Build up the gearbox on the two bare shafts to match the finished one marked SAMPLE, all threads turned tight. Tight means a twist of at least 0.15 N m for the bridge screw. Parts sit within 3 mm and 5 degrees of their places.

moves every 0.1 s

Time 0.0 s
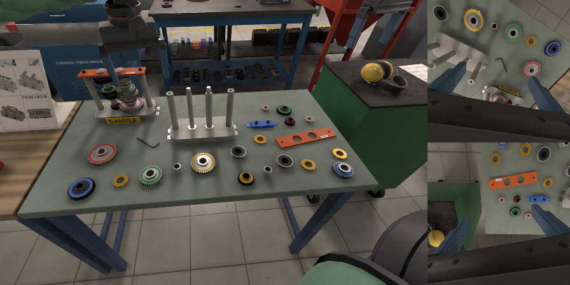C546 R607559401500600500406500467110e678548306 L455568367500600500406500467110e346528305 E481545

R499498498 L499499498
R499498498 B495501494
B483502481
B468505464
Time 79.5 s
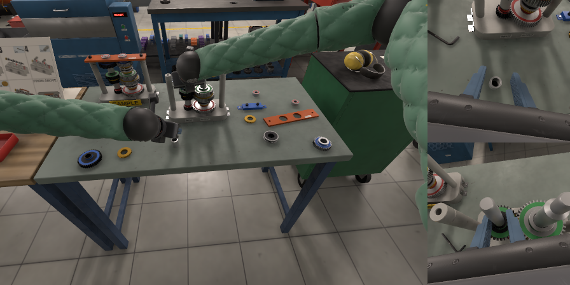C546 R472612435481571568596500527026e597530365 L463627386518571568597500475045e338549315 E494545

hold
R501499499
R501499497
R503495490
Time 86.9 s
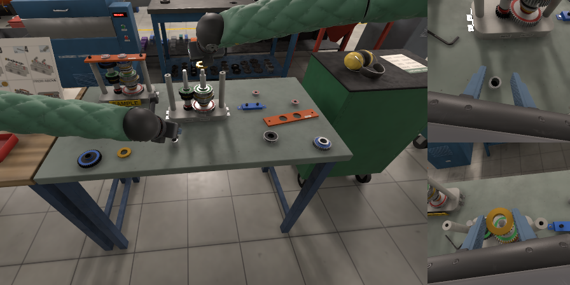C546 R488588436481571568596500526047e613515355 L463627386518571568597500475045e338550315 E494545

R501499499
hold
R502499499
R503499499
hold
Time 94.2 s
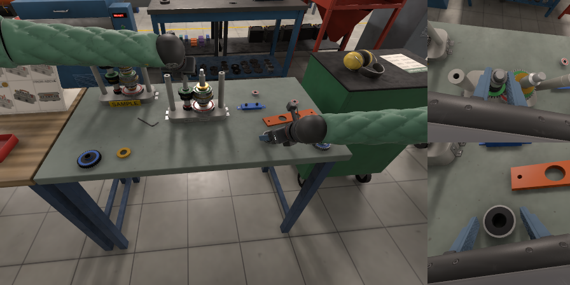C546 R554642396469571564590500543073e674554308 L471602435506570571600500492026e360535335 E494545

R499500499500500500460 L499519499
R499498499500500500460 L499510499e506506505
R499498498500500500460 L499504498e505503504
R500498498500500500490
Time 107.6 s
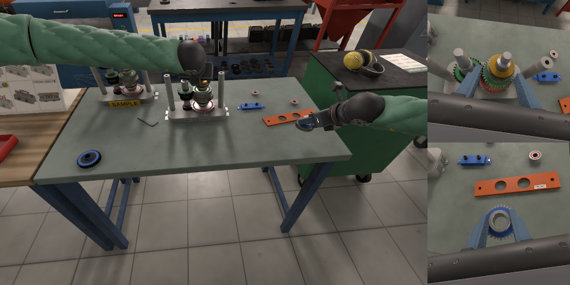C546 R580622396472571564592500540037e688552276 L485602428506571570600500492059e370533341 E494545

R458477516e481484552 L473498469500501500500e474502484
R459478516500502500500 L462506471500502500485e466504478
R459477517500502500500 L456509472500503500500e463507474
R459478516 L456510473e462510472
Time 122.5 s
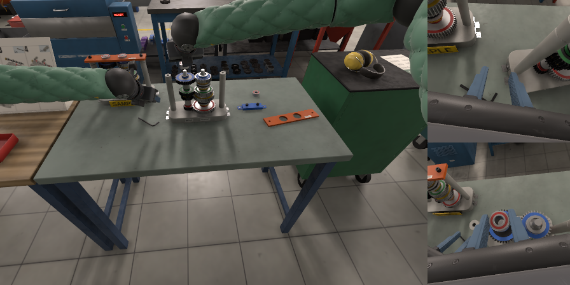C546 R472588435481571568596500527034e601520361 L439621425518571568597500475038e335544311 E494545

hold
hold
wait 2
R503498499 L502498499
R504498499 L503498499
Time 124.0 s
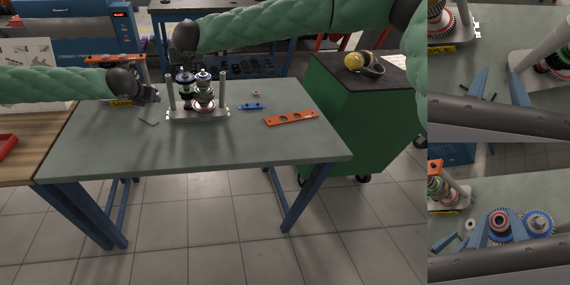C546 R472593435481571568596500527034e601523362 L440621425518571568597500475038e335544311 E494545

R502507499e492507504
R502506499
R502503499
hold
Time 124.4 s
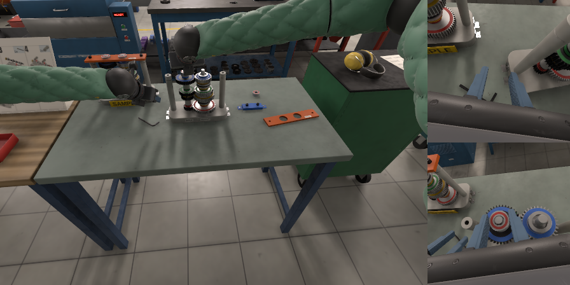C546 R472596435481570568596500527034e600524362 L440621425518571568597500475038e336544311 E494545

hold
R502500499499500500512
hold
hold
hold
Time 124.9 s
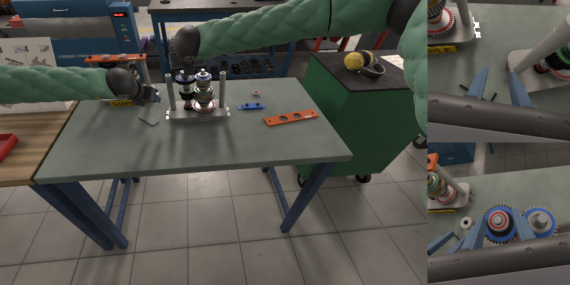C546 R472596435481571568596500527046e600524362 L440621425518571568597500475038e336544312 E494545

hold
hold
R501493496 L504498497500500500515
R504486492 L511499495
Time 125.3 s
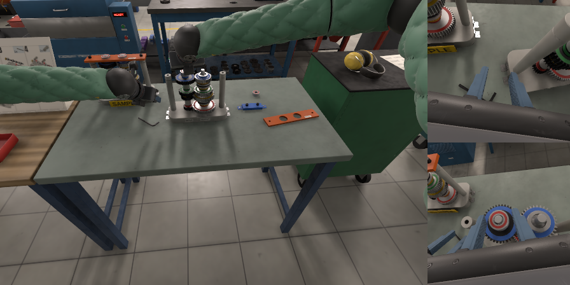C546 R472595434481571568596500527046e601524362 L441621424518571568597499475038e336544311 E494545

R512484488499503499500 L519499491
R524488485497508499500e507493496 L527498486e513504515
R536496484494513499500e513495494 L533498483e516503518
R548503483491517499500e518500493 L537498482e518504520
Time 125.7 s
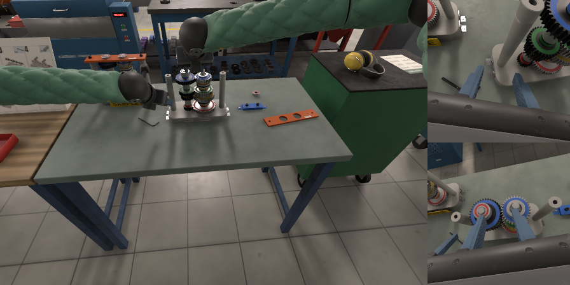C546 R484591428491575565599500513046e606519359 L452621419518571568597500475053e339544316 E494545

R553509484490519499523e520504493 L538499483e520506521
R554511485490519500500e522506492 L539499484e522505523
R554514488490519500500e523509492 L539499487e525505524
R553516490490520501500e522512493 L540498490e528505525
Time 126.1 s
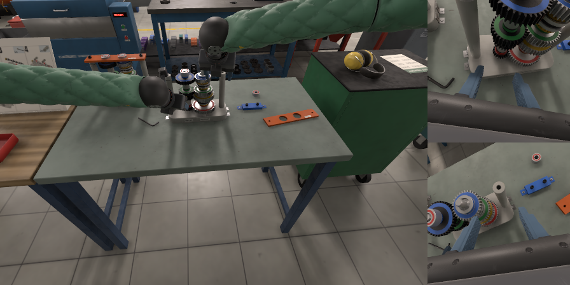C546 R506597423508584554599501485069e618520354 L469621413518571568597500475053e347546324 E494545

R552518493490521502500e522515493 L541498494e531505527
R553520495489521502500e522517492 L542499497e534505529
R551522498489520503500e521519492 L541499501e535506527
R550522500490520504500e521520492 L541498505e537506526
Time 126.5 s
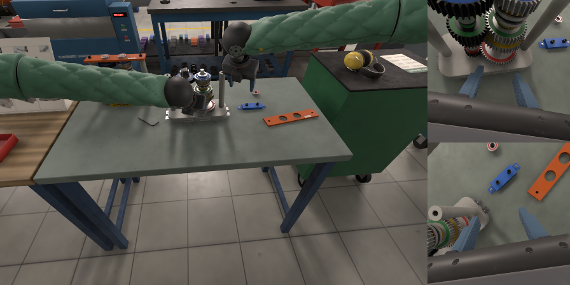C546 R528606421518592536589500455069e629525349 L486621412518571568597500475053e360546335 E494545

R548522502491520505500e520520492 L540498509e538505525
R547523502492520505500e520521491 L539498512e539505524
R546522502493520505500e519521490 L537499513e537506523
R546522501493520506500e520521489 L537498514e540506521
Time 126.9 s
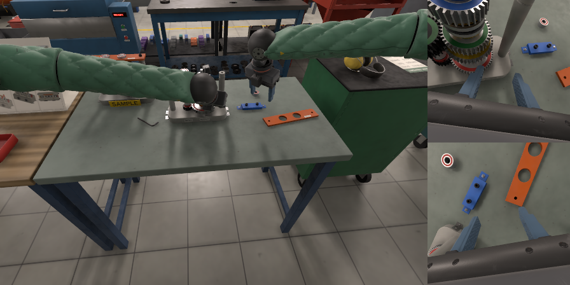C546 R549617422518597519572500431069e640533343 L503621418518571568597500475053e375547344 E494545

R545522502493520507500e520522488 L537498515e539506520
R543522502494519507500e518521488 L536498515e538507518
R544522503494519508500e518520487 L537498515e541508517
R543521503495519508500e517520487 L537498514e541508515
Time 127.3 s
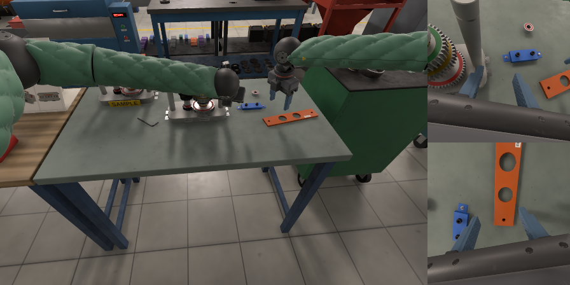C546 R568627424510599505549500413069e650541335 L519621425518571568597500475053e390548351 E494545

R540519502496517508500e515518488 L536498514e540507513
R533516502497515507500 L536498515e540507512
R526512502498512505500 L536498516e544509512
R516507501499507503500 L534499517e542511510
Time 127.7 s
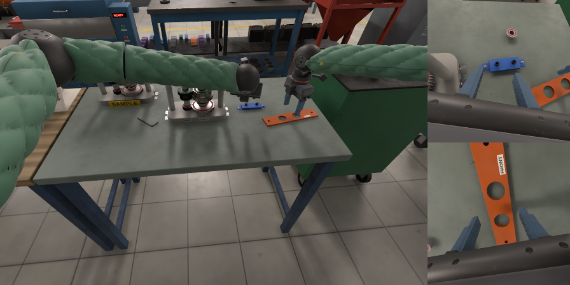C546 R581635425501600500530500405069e656546329 L535622432518571568597500475053e406550356 E494545

R508503500500504502500 L532499521e541510508
R503501499 L529502525e542513508
R501498499500501500500 L524502529e539514506
L521502532e538514504
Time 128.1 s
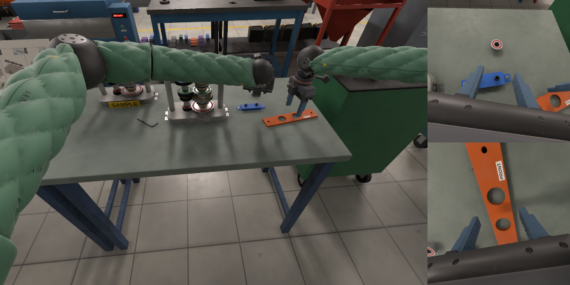C546 R583636425499600500527500404069e658546327 L547623444518571568597500475053e421552359 E494545

L514507534e536518503
L509505538e535514502
L504506538e533515501
L500507533
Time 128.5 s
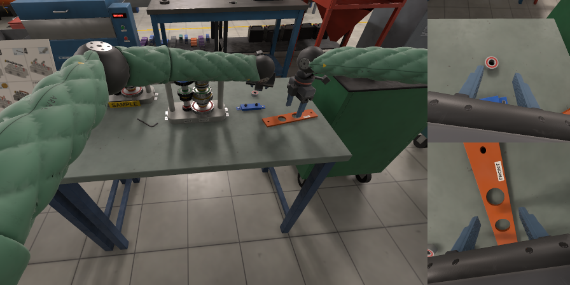C546 R583636425499600500527500404069e658547327 L551627461518571568597500475053e433556360 E494545

L498506530
L497503525
L498503518
L498501512
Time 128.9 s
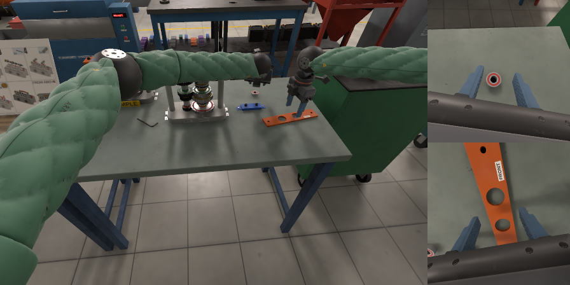C546 R583636425499600500527500404069e658547327 L551629471518571568597500475053e440561360 E494545

L498499506
L499498502
hold
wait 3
R498498499 L498498498
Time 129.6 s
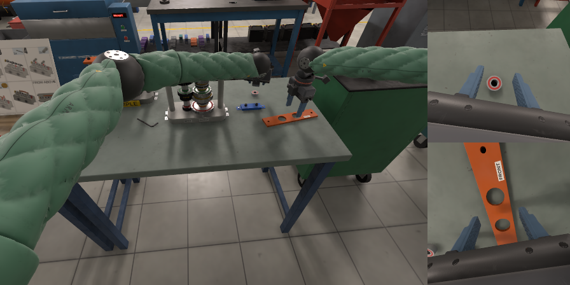C546 R583636425499600500527500404069e658547327 L551630472518571568597500475053e441561360 E494545

R497498498
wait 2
R499498499
hold
L499501498
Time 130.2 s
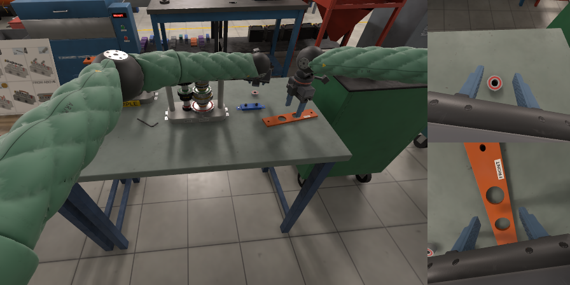C546 R582636425499600500527500404069e657547327 L550630472518571568597500475053e441561360 E494545

L499508498
L499515498
L500520499
L500521499
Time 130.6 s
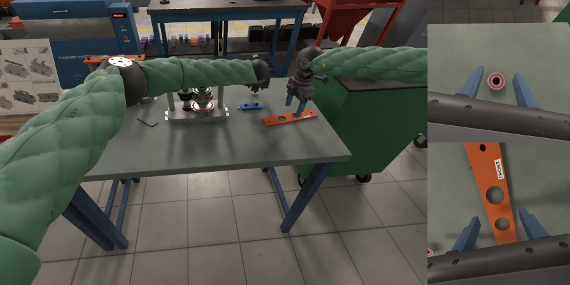C546 R582636425499600500527500404069e657547328 L551637472518571568597500475053e442565359 E494545

L500518498
L498512498
L498508498
L499503499
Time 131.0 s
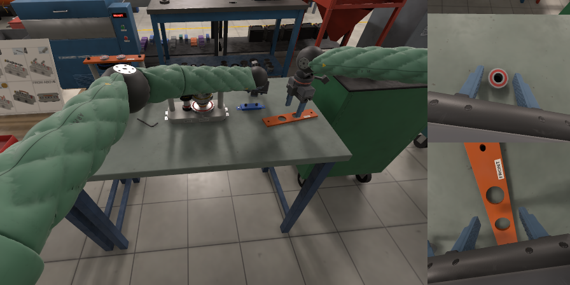C546 R582636425499600500527500404069e657547327 L550643472518571568597500475053e443569359 E494545

hold
L499498498
L498498498500500500460
L498498498500500500460
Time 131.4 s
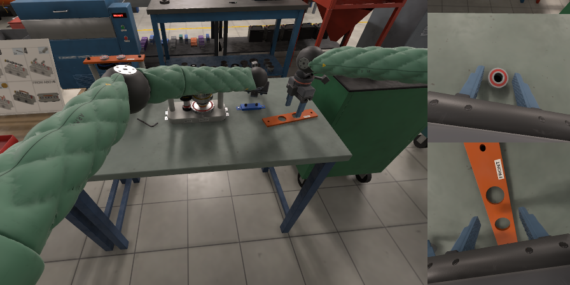C546 R582636425499600500527500404069e657547327 L550643472518571568597500475040e443570359 E494545

L499498499500500500460
L499498499501500500490
L500498498501500500490
L499498498500500500490
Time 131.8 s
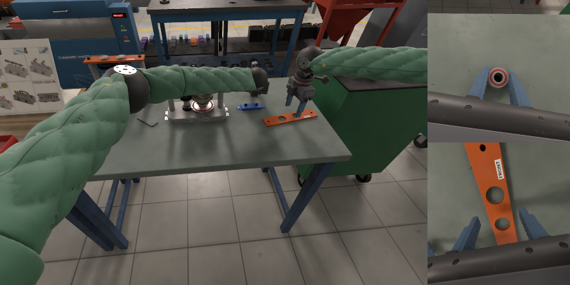C546 R582636425499600500527500404069e657547327 L551643472518571569597500475034e443570359 E494545

hold
hold
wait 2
L498487498
L496475497
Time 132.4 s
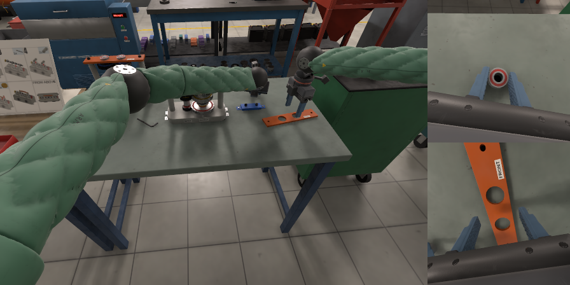C546 R582636425499600500527500404069e657547327 L550642472518571568597500475034e442569359 E494545

L489463493e494483503
L482457488500499500500e483478502
L475453485500497500500e477476501
L472455482499497500500
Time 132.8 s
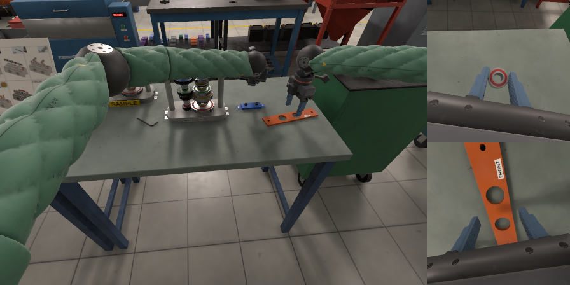C546 R582635425499600500527500404069e657547327 L544624468516571569597500477034e431556360 E494545

L470454482500497500500
L469455482500497500500
L468455482500497500500e472476495
L467456481499497500500
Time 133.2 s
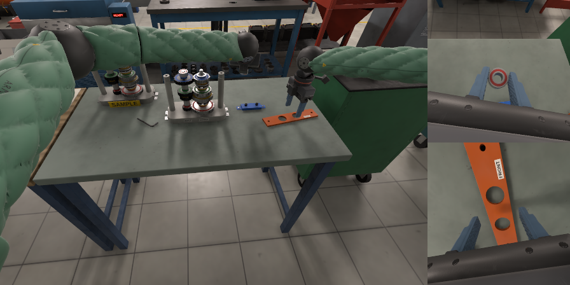C546 R582636425499600500527500404069e658547327 L531606461513570570598500481034e415544358 E494545

L464460478499497500500
L461465476500497500500
L456472475500497500500
L454479474500497500500e463489487
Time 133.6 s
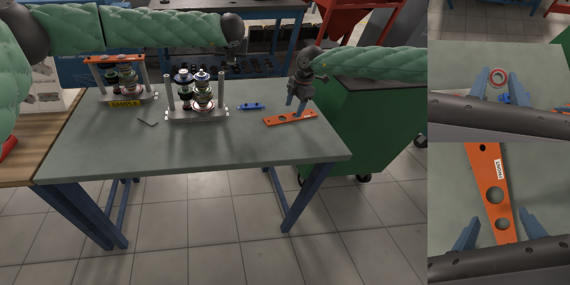C546 R582635425499600500527500404069e658547328 L515592451510571570599500486034e398535353 E494545

L452486473500497500500e462490485
L452492472499497501500
L457496474499497501500
L464498478500497500500
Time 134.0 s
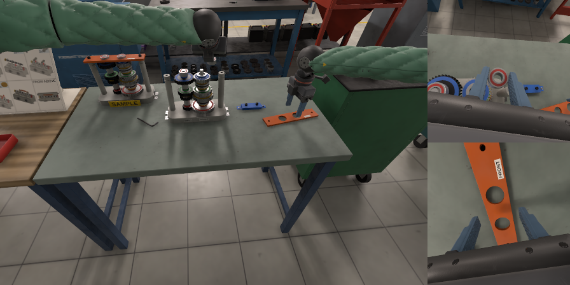C546 R583635425499600500527500404069e658547328 L496587440507571570599500490034e379530345 E494545

L474500485
L483500490
L490499494
hold
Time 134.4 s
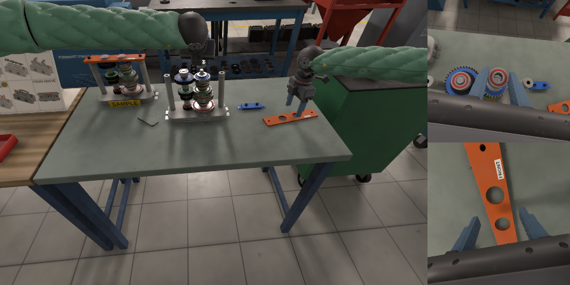C546 R583635425499600500527500404069e658547328 L488588436506571571600500491034e372531341 E494545

hold
L499499499500499500500
hold
hold
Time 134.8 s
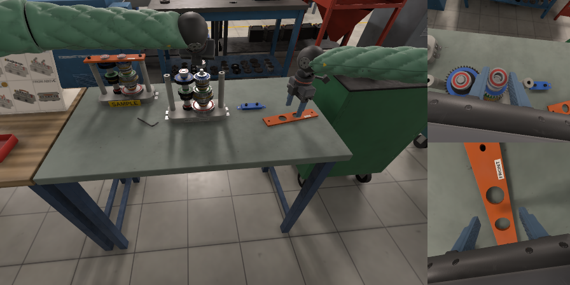C546 R583635425499600500527500404069e658547328 L488588436505571570600500492034e372531341 E494545

R499507499 L499504498e506504504
R499516499 L500510498e507506505
R500519499 L500511499
R500517500 L500510499
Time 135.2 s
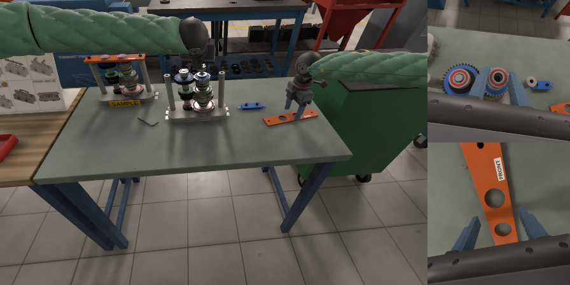C546 R583640425500600500527500404069e658549329 L488591436505571570600500492034e372532341 E494545

R499513499 L499510499
R498506499 L499509498
R498500499 L499504498
hold
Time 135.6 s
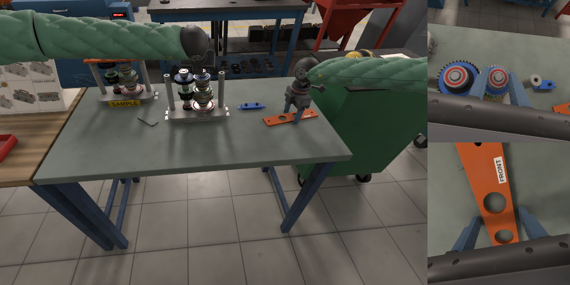C546 R583645425500600500527500404069e657551329 L488596436506571571600500492034e372535342 E494545

R499499498
R499499498500499500460
R499499499500499500460
R499499499500500500460
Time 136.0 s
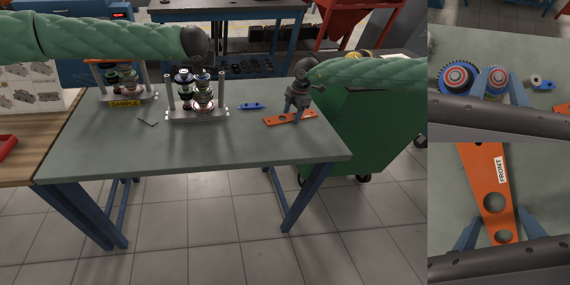C546 R583645426500600500528500404056e657551329 L488596436506571571600500492034e372535342 E494545

R499499499500500500460
R499499499500500500460
R499499499500500500490
R499499499500500500490
R499499499500500500490
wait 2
R498489499 L499499498500500500512
R495477498
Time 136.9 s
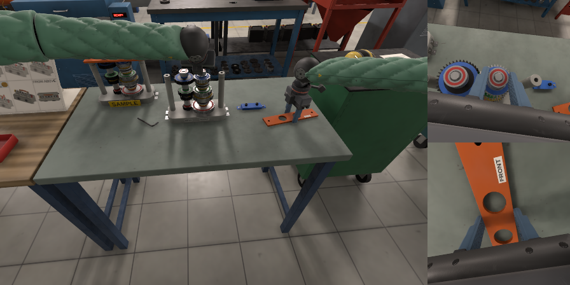C546 R583644425500600500528500404051e657551329 L488596436506571571600500492034e372535342 E494545

R483466498500501500500
R470461497500502500500 L498496498
R460461497500502499500e479486520 L498490494
R456464497500502499500e476486522 L497485487500501500500
